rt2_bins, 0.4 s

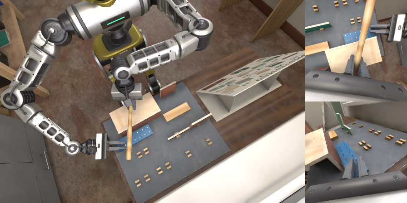R 495 -228 46, 37 83 -42, 92 -40 0, 12. L 394 -102 178, 28 -14 -95, -46 -89 0, 12. Base. Camera 638 -89 806, -33 11 -94, 47 88 -6

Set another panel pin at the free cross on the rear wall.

0 130 131 127 128 128 128 227 128 128 128 128 128 128 255 128 128 128
